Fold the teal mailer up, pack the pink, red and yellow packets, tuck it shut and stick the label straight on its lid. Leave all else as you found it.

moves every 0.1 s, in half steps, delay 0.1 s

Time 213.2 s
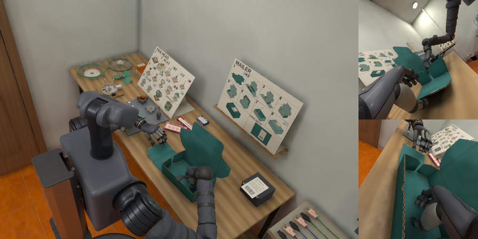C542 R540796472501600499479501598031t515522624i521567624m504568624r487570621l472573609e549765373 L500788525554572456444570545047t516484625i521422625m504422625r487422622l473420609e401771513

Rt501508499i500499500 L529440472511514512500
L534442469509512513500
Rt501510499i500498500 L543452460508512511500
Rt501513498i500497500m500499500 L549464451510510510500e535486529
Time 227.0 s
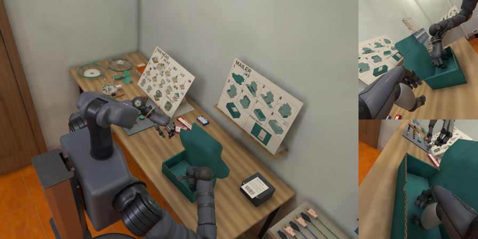C542 R540797473500600500479500598023t515529622i521566624m504567624r487570621l472573609e549766372 L508768524540590481419544539028t514475624i521432626m504432625r487431621l472429609e395752529

Le485440530
Le487442526
Le492446523
L504504502e494452519
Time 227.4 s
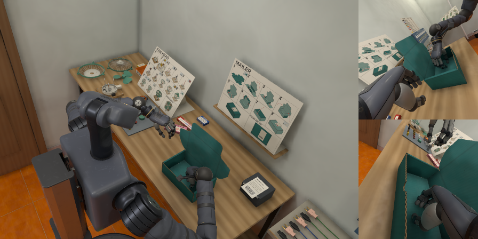C542 R540797473500600500479500598023t515529622i521566624m504567624r487570621l472573609e549766372 L508768524540590481419544539028t514475624i521432626m504432625r487431621l472429609e393739535

Le497456517
Le499458516
Le499462513
L520504518498504497500t501496501i500506500m500505500r500504500l500505500
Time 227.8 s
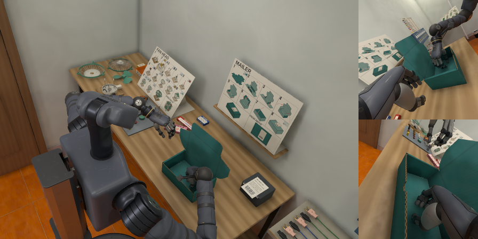C542 R540797473500600500479500598023t515529622i521566624m504567624r487570621l472573609e549766372 L508768524540590481419544538028t514475624i521432626m504432625r487431621l472429609e392730538

L548506540495510493500
L567510558493516490500t500495500i500506500m500505500r500504500l500505500
L574510563494518487500t500494500i500506500m500506500r500504500l500505500e596560504
L571508538496518491500t500494500i500506500m500505500r500504500l500505500
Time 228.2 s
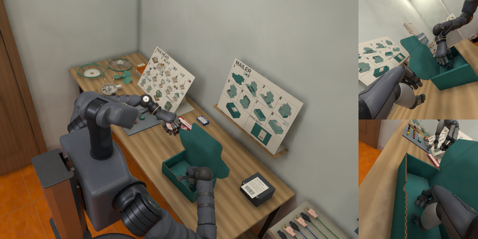C542 R540797473500600500479500598023t515529622i521565624m504567624r487570621l472573609e549766372 L521769535545585472428553546014t515468625i521440626m504439626r487437621l472436609e408741539

L564504494498516497500t500495500i500506500m500506500r500504500l500505500
L559502466500514500500t500495500i500507500m500506500r500504500l500505500
L556500458500512500500t500494500i500507500m500506500r500504500l500505500
L527504462t500495500m500506500r500505500l500505500
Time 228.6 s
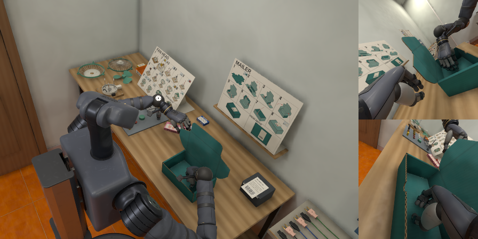C542 R540797473501600500479500598023t515529622i521566624m504567624r487570621l472573609e549766372 L532769529542585467433553552002t515463625i521447626m504446626r487441621l472442609e423746538

L478508469499492498500t500494500i500503499r500505500l500505500
L452510473498478497500t500493498i500504499m500503499r500507500e410488497
L457508474497470495500t501491497m500502499
L475508471497466495500t501496498i500501499
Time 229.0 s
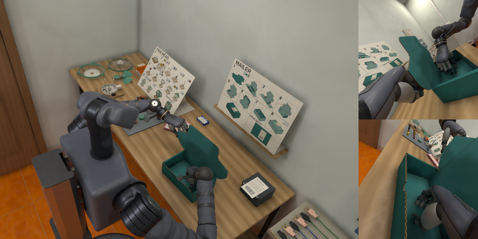C542 R540797473501600500479500598023t515529622i521565624m504567624r487570621l472573609e549766372 L525770522548583472428555542000t515459625i522449626m504450625r487448622l472447609e409744537

L485508469497462495500t501497499
L491506470497468495500t501496499
L497504478497480495500i499502500
L502504486498488497500
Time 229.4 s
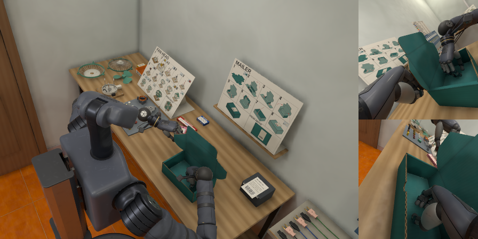C542 R540797473501600500479500598023t515529622i521565624m504567624r487570621l472573609e549766372 L522771517556581483423559524000t515459624i521449625m504450625r487449621l472447609e399739537

L506504491500490500500
L504504492500490500500
L503504490499492498500t501496499i500502499
L504504488499492498500t501497499e496502498
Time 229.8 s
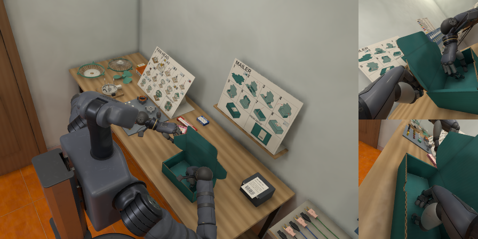C542 R540797473500600500479500598023t515529622i521565624m504567624r487570621l472573609e549766372 L522771515559580487422560518000t514459625i521449626m504450625r487449621l472447609e398734539

L505502487499492498500e495522489
L508502484499486498500t501496498e491562470
L512502482500480497500
L510502483499476496500
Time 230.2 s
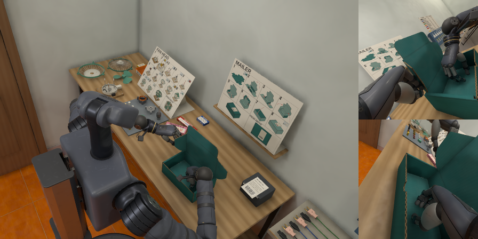C542 R540797473501600500479500598023t515529622i521565624m504567624r487570621l472573609e549766372 L522770511561579492422562511000t514459624i521450625m504450625r487449621l472447609e396746533

L513502481499472496500
L520502476500466493500
L526502477501462492500
L529502479500460490500
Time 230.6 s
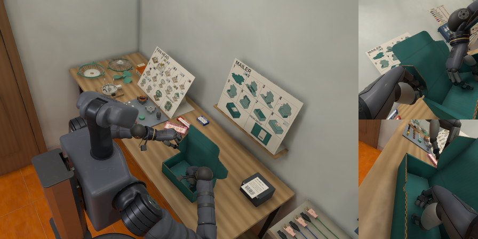C542 R540797473501600500479500598023t515529622i521565624m504567624r487570621l472573609e549766372 L525770506566575507426566493000t514459624i521450625m504450625r487449621l472447609e399771511

L532504483502462489500i501501500
L532504487504462488500
L536506492504462488500
L538508495505462487500
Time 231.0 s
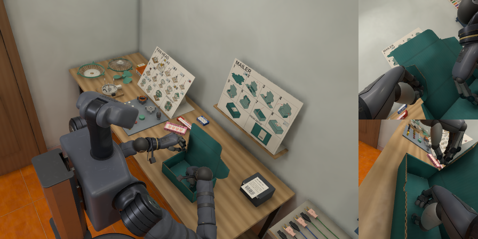C542 R540797473501600500479500598023t515529622i521565624m504567624r487570621l472573609e549766372 L531769504569568527437574475000t514459624i522450625m504450625r487449621l472447609e410788478

L546510502508464487500e569514351
L554514511508468487500t500496499e577500373
L546514509506478491500e563494409
L527510503502490496500e531496457
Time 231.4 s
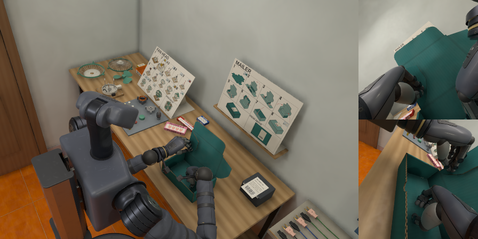C542 R540797472500600500479500598023t515529622i521566624m504567624r487570621l472573609e549766372 L539770505567559545451581467000t514460624i522451625m504450625r487449621l472447609e424789452

L503506505500504503500
L483504507495520511500
L472504510493528515500
Rt500498501 L470504509493530515500
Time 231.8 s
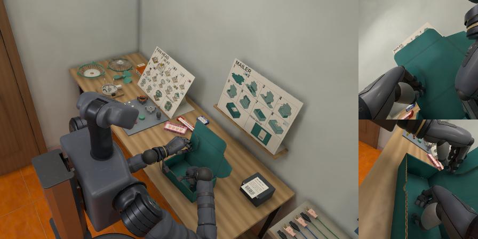C542 R540797473501600500479500598023t515529622i521566624m504567624r487570621l472573609e549766372 L535770505569564534442577473000t514459624i522450626m504450625r487449621l472447609e416789468

L472502505492530516500
L471502503492530516500
L471504508494532516500
L473504514496532515500
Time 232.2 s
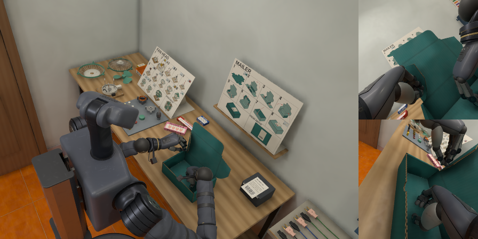C542 R540797473500600500479500598023t515529622i521566624m504567624r487570621l472573609e549766372 L528770505567572516429569485000t514459624i522449626m504450625r487449621l472447609e404781496

L477504519496532512500
L478506518498534511500t501496499i499502499
L465504520498530514500
L443498520498526518500
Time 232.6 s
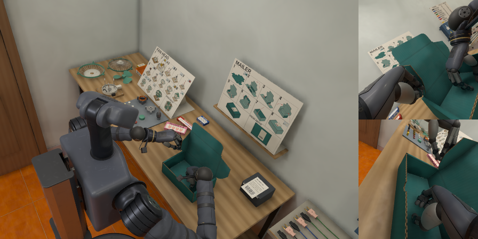C542 R540797473500600500479500598023t515529622i521566624m504567624r487570621l472573609e549766372 L521770507563577501423563499000t514459624i521449626m504450625r487449621l472447609e395760521

L428496516501526522500
L422496514502526523500
L440498513501518519500
L474500508
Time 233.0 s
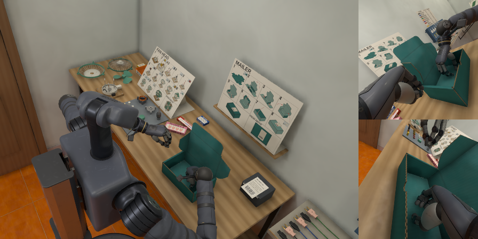C542 R540797473501600500479500598023t515529622i521566624m504567624r487570621l472573609e549766372 L504769510550586493415551514000t514459624i521449626m504450625r487449621l472447609e384727535

hold
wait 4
L504504502
hold
hold
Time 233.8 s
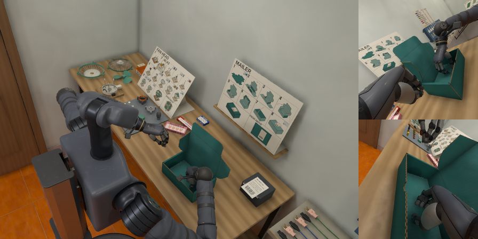C542 R540797473500600500479500598023t515529622i521566624m504567624r487570621l472573609e549766372 L504769510550586492415550514000t514458624i521449626m504450625r487449621l472447609e384726535

R501534492i500501501m500499501r500497500l500496500 L506504501500500503500
R501514492t501508499i500496500m500497500r500492500l500492500 L505504487501500516500t501499499i500500499m500498500r500497500l500498500
R501490492t503521494i500488498m500493499 L507504471502500528500t501507500i500491501m500490501r500490501l500492501
R503466493t504534485i500480494m500489497 L507504461506500533500t501516500i501485501m500484500r500484501l499487501
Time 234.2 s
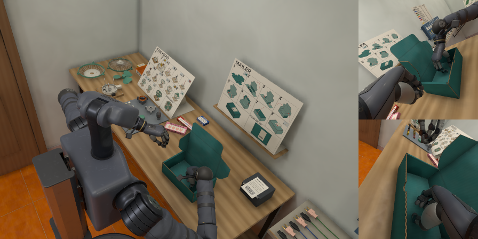C542 R540796472500600498479502598012t516537621i521562624m504564624r487564621l472566610e549765372 L505770507540591493410541514000t514459624i521447625m504447625r487446622l472444609e387729536

R502440499t504529485i499482493m500489496r500496500l500496500 L502502457507500534500t500517501i500483500r500488500l500485500
R498424501t498483507i500508503m500503502r500498500 L500502461506500533500m500489500r500491499l501492499
R498446501t499484509i500503503m500501504r500495500l500494500 L500504476502500520500t500505500r500494499l501493499
Rt499487507r500495500l500494500
